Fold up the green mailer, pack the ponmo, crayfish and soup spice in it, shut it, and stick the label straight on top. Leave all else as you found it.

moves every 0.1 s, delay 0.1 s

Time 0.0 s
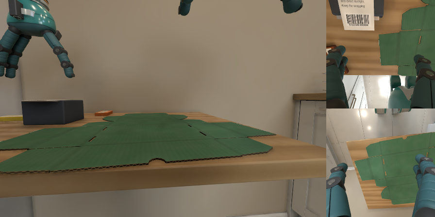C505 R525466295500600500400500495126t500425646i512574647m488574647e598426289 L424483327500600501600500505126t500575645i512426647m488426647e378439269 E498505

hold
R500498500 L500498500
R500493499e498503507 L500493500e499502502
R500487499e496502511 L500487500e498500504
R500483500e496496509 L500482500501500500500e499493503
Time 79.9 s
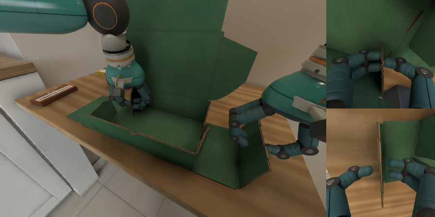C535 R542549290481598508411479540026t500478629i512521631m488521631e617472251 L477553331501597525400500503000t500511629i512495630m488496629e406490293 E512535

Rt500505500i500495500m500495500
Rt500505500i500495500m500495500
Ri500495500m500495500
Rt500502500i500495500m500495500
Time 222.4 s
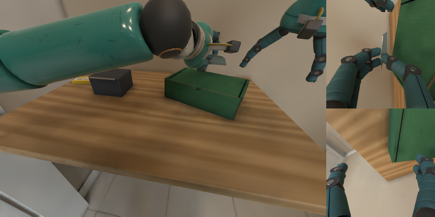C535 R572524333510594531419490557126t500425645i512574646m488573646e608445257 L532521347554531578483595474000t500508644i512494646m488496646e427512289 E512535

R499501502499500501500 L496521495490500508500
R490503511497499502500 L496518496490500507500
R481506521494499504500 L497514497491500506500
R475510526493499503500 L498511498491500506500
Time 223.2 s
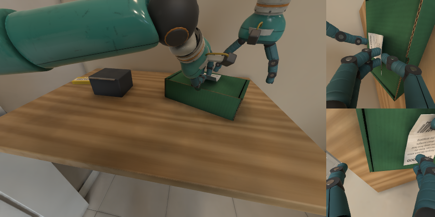C535 R557533346506598520418494557126t500425645i512574646m488573646e591454271 L530534344546560566466580451000t500508644i512494646m488496646e429506293 E512535

R496520503
R500510500
hold
R500506499i500496502
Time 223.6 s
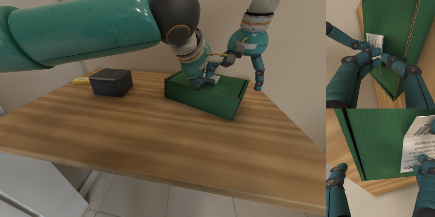C535 R555539348506598521418493557126t500425645i512577645m488573646e586459274 L529535344545562565465579449000t500508645i512494646m488496646e430505293 E512535

Ri500495503
Ri500494503 Lt500494498i500504498m500507497
Lt500498499i500501499m500502499
R500505499498500497500i500493503 Lt500501500i500499500m500499500
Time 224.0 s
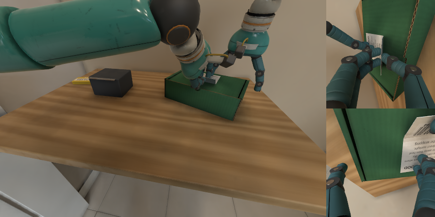C535 R555539348505597522418492557126t500425645i512577645m488573646e587459273 L530535344545562564465579449000t500509645i512494646m488496646e430505293 E512535

Ri500493503 Lt500502500i500498500m500498500
Ri500492503 Lt500503500i500496500m500496500
R500505499 Lt500504499i500495500m500495500
Ri500491503 Lt500510500i500490501m500488501
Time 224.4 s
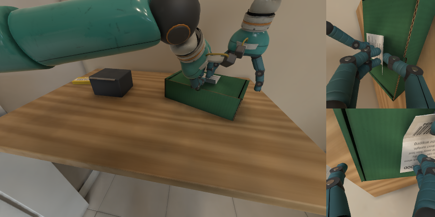C535 R555539348505597522418492557126t500425645i512577645m488573646e587460273 L530534344545562565465579450002t500512645i512492646m488493646e430505293 E512535

Ri500491504 Lt500510500i500491501
Ri500491504 Lt500509500
Ri500490504 Lt500506499
Lm500498500
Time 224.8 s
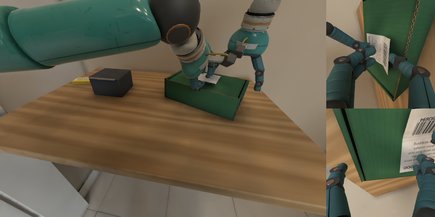C535 R555539348505597522418492557126t500425645i512576646m488573646e587459273 L530534344545561565465579450023t500523645i512483647m488483647e430505293 E512535

Lt500502500i500499500
Ri500489504
Lt500500501
hold
Ri500489504 L499500500t500499501
L497499497498500501500
Ri500488504 L494497493497500502500t500499500
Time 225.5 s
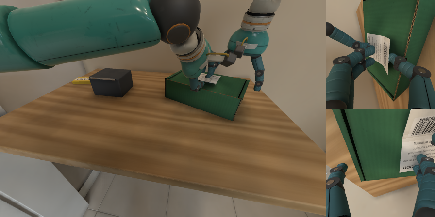C535 R555538348505597522418492557126t500425645i512576646m488573646e587459273 L530534344545561565465579450024t500523646i512482647m488481647e430505293 E512535

L492496490
Ri500487504 L491496488499500501500t500498499
L490497487
L488496488499500501500
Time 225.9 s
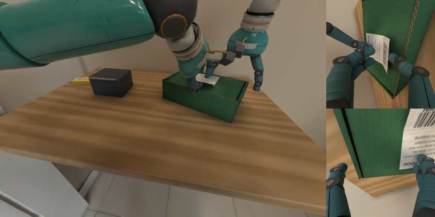C535 R554538348504598522418491556126t500425645i512576646m488573646e587459273 L527533341544564563463577448024t500523646i512481647m488481647e428505293 E512535

Ri500486505 L479491495496500502500t500497499
L469486506493500504500
R503503499 L466485516492500506500
R503499499i500485505 L466485522492500506500
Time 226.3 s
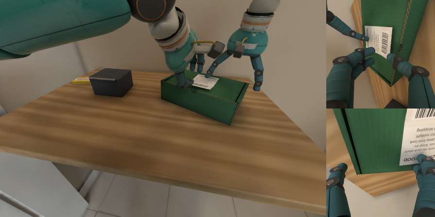C535 R554538348505597522418492556126t500425645i512576646m488573646e587459273 L518530339542568559461573444022t500520645i512481647m488481647e420502294 E512535

R504493499 L466485528493500506500e481472506
R503489499 L467486532493500506500
R498490495498500499500 L468486534492500505500
R493494491498500500500i500507498e500491499 L467486534492500505500
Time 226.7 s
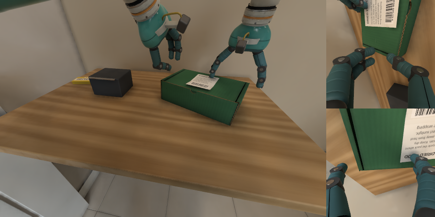C535 R555535348507598520418494557126t500425645i512563650m488573646e587457273 L503523350536578551455562436021t500520645i512481647m488481647e412490296 E512535

R492497488498500501500i500511496 L467486534493500505500
R492498488498500501500i500511496 L470487532494500505500
R495500492 L482492520496499503500
Ri500503499 L494498506
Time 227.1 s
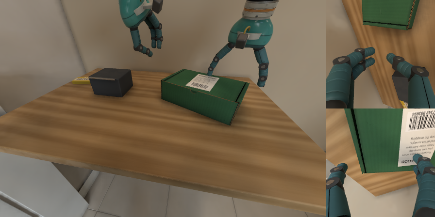C535 R552533343506598518418495557126t500425645i512571647m488573646e588454272 L488517364530586542451552430021t500520645i512481647m488481647e411481298 E512535

L499502500500500501500
hold
hold
hold
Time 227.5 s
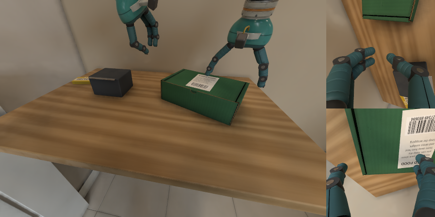C535 R552533342506598517418495557126t500425645i512574646m488573646e588454272 L486516366529587541450550429021t500520645i512481647m488481647e411480298 E512535

hold
L501502500
hold
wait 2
R491506487500502500500
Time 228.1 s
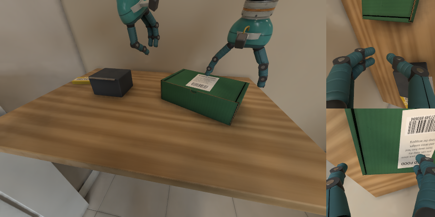C535 R552533342506598517418495557126t500425645i512574646m488573646e588454272 L487517366529587541450550429021t500520645i512481647m488481647e411480298 E512535

R483511475500504500500
R487514481
R496514493
R499507499
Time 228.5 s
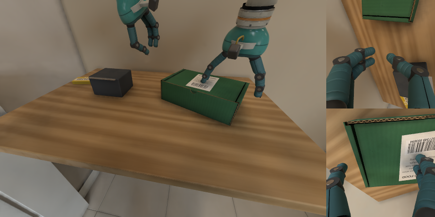C535 R547538335507598518420495560126t500425645i512574646m488573646e589454272 L487517366529587541450550429021t500520645i512481647m488481647e411480298 E512535

R500499500
R500493500e498493500
R498490498
R489493487
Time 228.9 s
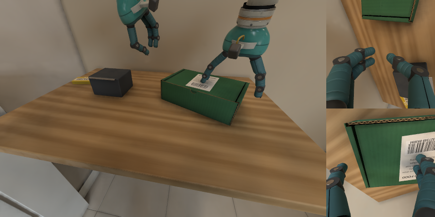C535 R547536335506598517420495560126t500425645i512574646m488573646e589454272 L487517366529587541450550429021t500520645i512481647m488481647e411481298 E512535

R482499476
R487505482 L500501500
R496509494
R499512499
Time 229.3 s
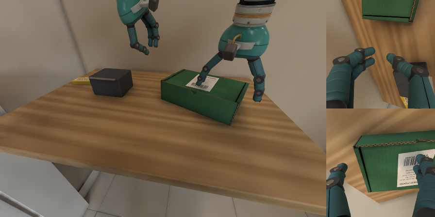C535 R541537328507598517420495560126t500425645i512574646m488573646e590452271 L487517366529587541450550429021t500520645i512481647m488481647e411481298 E512535

R500511500
hold
R500507500
hold
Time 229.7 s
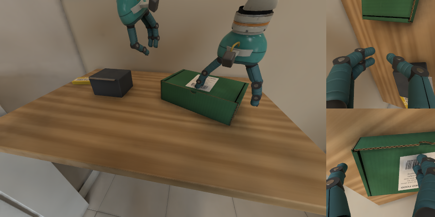C535 R541539328505598518420493560126t500425645i512576646m488573646e590454271 L487517366529587541450550429021t500520645i512481647m488481647e411481298 E512535

hold
R501486499495500501500i500497502 L499499501t500504500i500496500m500496500
R505469496492500503500e505483495 L497498502t500512500i500487500m500487500
R513464488496500501500i500498501 L493493503t500520500i500479500m500480500
